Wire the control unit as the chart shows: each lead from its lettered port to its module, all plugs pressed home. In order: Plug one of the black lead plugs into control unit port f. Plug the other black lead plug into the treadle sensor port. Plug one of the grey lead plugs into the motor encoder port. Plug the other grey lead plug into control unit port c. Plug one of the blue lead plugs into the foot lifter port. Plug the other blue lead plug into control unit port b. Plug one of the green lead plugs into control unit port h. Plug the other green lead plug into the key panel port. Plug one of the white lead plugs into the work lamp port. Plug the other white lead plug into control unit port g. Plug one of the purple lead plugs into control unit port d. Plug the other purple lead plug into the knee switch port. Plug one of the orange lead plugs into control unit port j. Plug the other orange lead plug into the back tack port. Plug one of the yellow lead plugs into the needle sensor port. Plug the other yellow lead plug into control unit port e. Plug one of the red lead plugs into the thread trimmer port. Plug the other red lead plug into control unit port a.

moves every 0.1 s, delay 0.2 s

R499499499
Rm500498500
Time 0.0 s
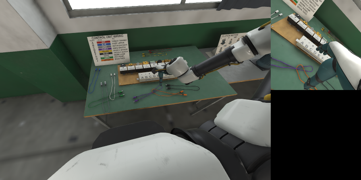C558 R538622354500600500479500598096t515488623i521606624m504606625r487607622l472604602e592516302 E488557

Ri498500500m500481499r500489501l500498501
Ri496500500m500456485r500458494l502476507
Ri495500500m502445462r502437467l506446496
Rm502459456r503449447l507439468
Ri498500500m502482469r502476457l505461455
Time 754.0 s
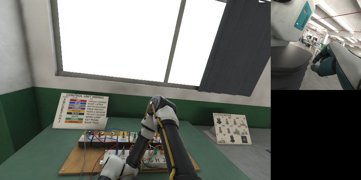C515 R481614264497563422461428443000t515538625i516556626m507543575r490540566l479539560e532540336 E448510

hold
R499500499
hold
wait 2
B501501500
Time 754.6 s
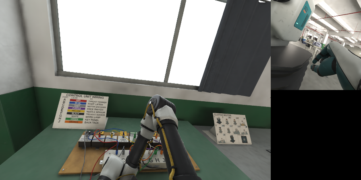C515 R480614264497563422461428443000t515538625i516556626m507543575r490540566l479539560e532540336 E448510

B505505500
B513512500
B523522499
B532531499
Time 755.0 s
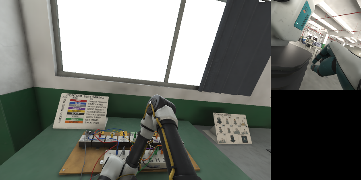C515 R480614264496563422461428443000t515538625i516556626m507543575r490540566l479539560e529540336 E448510

B540538499
B545543499
B548546498
B549547498
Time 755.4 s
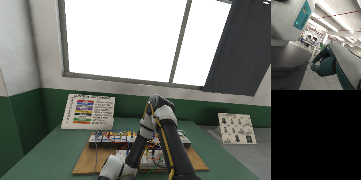C515 R480614264497563422461428443000t515538625i516556626m507543575r490540566l479539560e530540336 E448510

B547544498
B543540499
B537535499
B529529499
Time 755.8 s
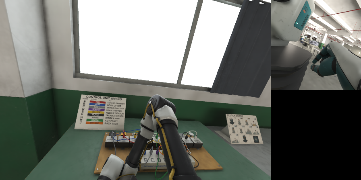C515 R481614264497563422460428443000t515538625i516556626m507543575r490540566l479539560e533540336 E448510

B520520499
B510510500
hold
hold
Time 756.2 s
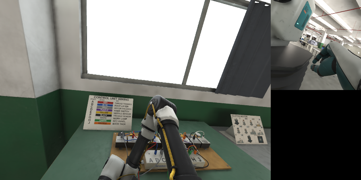C515 R482614264497563422461428443000t515538625i516556626m507543575r490540566l479539560e535541336 E448510

hold
hold
hold
hold
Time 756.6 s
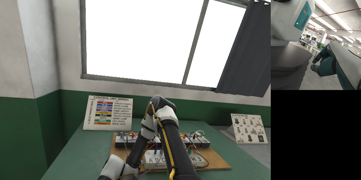C515 R480614264497563422461428443000t515538625i516556626m507543575r490540566l479539560e531540336 E448510

hold
hold
E500503
E501522
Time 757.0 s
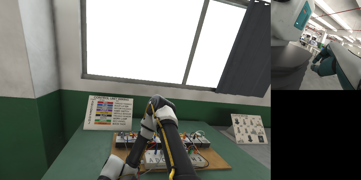C515 R480614264497563422461428443000t515538625i516556626m507543575r490540566l479539560e532540336 E448510

E502552
E504588
E505617
E506633
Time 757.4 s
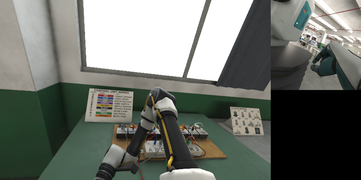C525 R480610264496563422460428443000t515538625i516556626m507543575r490540566l479539560e532536336 E448519

E506633
E505617
E504587
hold
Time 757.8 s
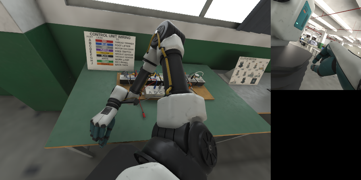C555 R480599271495563422459428444000t515538625i516556626m507543575r490540566l479539560e532525342 E449550

hold
hold
hold
hold
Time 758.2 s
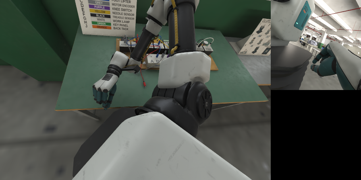C565 R480596274495563422459428444000t515538625i516556626m507543575r490540566l479539560e532522344 E450560

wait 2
R502499500501497503500
R504499502501495506500
R506500504502492510500
R508500505502490512500
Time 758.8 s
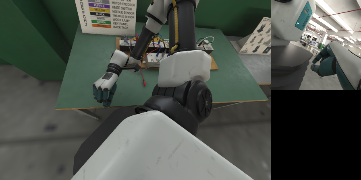C565 R480596274495563423464427442000t515538625i516556626m507543575r490540566l479539560e532522344 E450560

R511500507502487513500
R513501509501486514500
R514501510501486514500
R515501510501485514500
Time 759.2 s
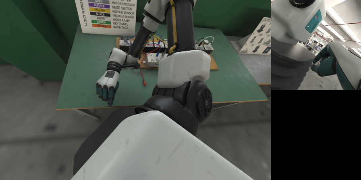C565 R484596278496564423487424437000t515538625i516556626m507543575r490540566l479539560e529521344 E450560

R516502512501485514500
R516503514500485514500
R518503516500485513500
R520503517500484513500
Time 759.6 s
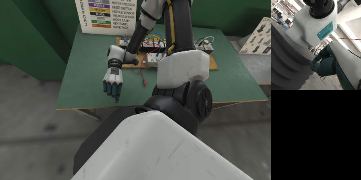C565 R491598283498564423516424436000t515538625i516556626m507543575r490540566l479539560e526520344 E450560

R522505519499484513500
R524506521499484513500
R527508523499484513500
R529509525500485513500
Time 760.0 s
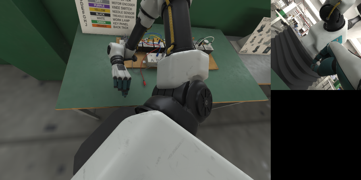C565 R500600291503563423542429444000t515538625i516556626m507543575r490540566l479539560e526521344 E450560

R530510525500485513500
R532510525500485514500
R532509524501485514500
R530508522501485514500
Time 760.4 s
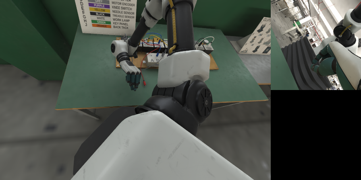C565 R512604302506564423566439455000t515538625i516556626m507543575r490540566l479539560e533524345 E450560

R526506519501485514500
R522504516500485514500
R518502513500485515500
R515500512500485515500
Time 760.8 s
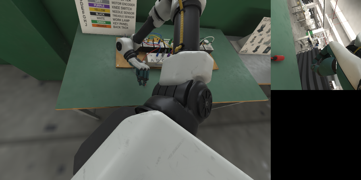C565 R523608310508565425584455470000t515538625i516556626m507543575r490540566l479539560e542524344 E450560

R511499510501485514500
R509499509501485514500
R506500508501485513500
R504501508501485513500
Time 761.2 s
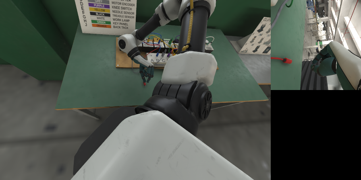C565 R528608315510568427596473488000t515538625i516556626m507543575r490540566l479539560e549523342 E450560

R502503508501485512500
R501506508501485512500
R500510507501486511500
R499514505501489509500
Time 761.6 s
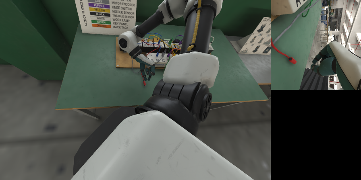C565 R529610319513570430599491509000t515538625i516556626m507543575r490540566l479539560e551521341 E450560

R499517503501493506500
R499517501501496503500
R500511500
hold
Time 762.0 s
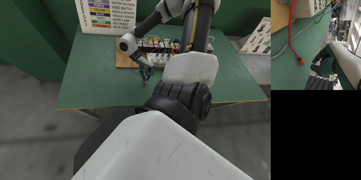C565 R529617321514572432598500520000t515538625i516556626m507543575r490540566l479539560e547521342 E450560

hold
R500498498
hold
hold
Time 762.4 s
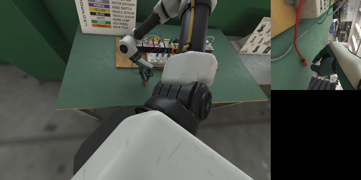C565 R529618321514572432598500520000t515538625i516556626m507543575r490540566l479539560e546521342 E450560

Rt500494500i499506500
Rt500492500i499508500
hold
hold
hold
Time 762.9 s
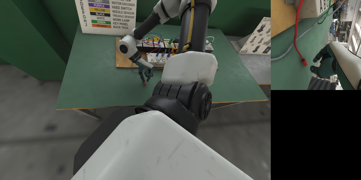C565 R529618321514572432598500520007t515531625i515562625m507544575r490540566l479539560e546521342 E450560

hold
R500499499
R500503498
R501507498
R501511498
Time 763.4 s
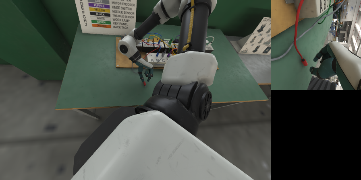C565 R529620321514572432598500520008t515530625i515563626m507544575r490540566l479539560e545521343 E450560

R501512498
R501511498
R500510499
R500507499
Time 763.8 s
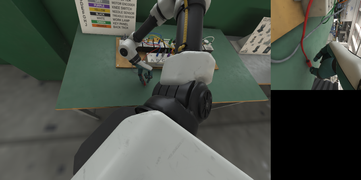C565 R530624321514572432598500520008t515530625i515563626m507544575r490540566l479539560e541523344 E450560

R500504499
hold
hold
R500499499
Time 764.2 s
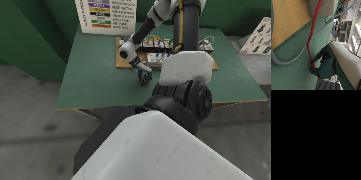C565 R530627321514572432598500520008t515530624i515563625m507544575r490540566l479539560e539524344 E450560

hold
hold
hold
R500500498t501506500i501495500
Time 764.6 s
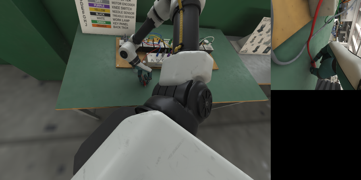C565 R530627321514572432598500520008t515530624i515563625m507544575r490540566l479539560e539524345 E450560

R500501498
Rt501506500i501494500
Rt500506500i501492500
Rt500501499i501492499
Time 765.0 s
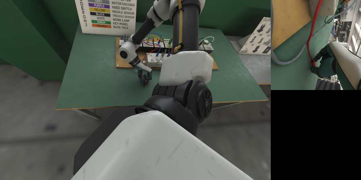C565 R530627321515572432598500521003t515535625i515562626m507544575r490540566l479539560e538524345 E450560

Rt501505498i502492497m500500499r500500499l500500499
Rt502511496i503487495m500500497r500500497l501501498
R500501498500500501500t502517494i503481492l501500497
Rm500500497r500500497l501501497
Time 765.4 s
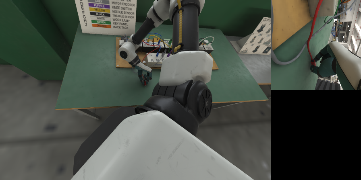C565 R530627321515572432598499521001t515536624i515561626m507544574r490540565l479539559e538524345 E450560

Rm500500497r500500497
Rm500500497r500500497l501500498
Rm500500497r500500497l500500498
Rm500500497r500500497l500500498
hold
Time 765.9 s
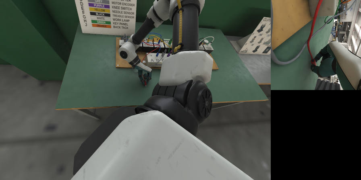C565 R530627321515572432598499521000t515537624i515560626m507544569r490540560l479540555e538524345 E450560

R499499498m500500497r500501497l500501498
hold
R499498498i503481493m500500497l500501498
R500492499501500500500m500500497r499501499
R500484500502501499500t501513496i503484495m500501498r499501499l500501499
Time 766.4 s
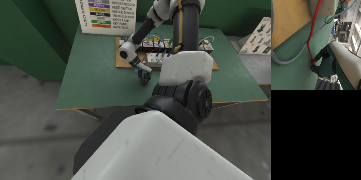C565 R530626321515572432598500521000t515537624i515560626m507544565r491541557l479541552e538524344 E450560

R501476502506502498500t501508498i502489497m500501498l500501499
R501472505511503497500t501507498i502491497m500501500r500501499
R501472507514505496500t501509498i501490497
R501477508516506495500t501511496i501489496
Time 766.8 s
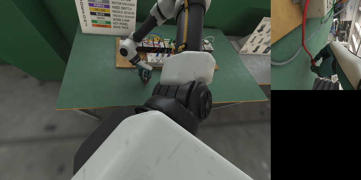C565 R530619323515577438598496518002t515535625i516559626m507545563r490542556l478542551e547521342 E450560

R501481509517506495500t501513496i501488496r500501500
R501483509518505495500t501511496i502489496
R501485509518506495500t501508498i501492498
R502487508518506496500
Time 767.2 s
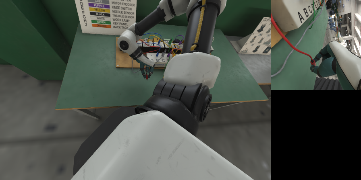C565 R530612327515587453599488509002t515536624i516559626m507545563r490543556l478542551e553519339 E450560

R502487508518506496500l500500501
R502487508518507497500r500500501
R502486508519507497500
R502486507519507497500
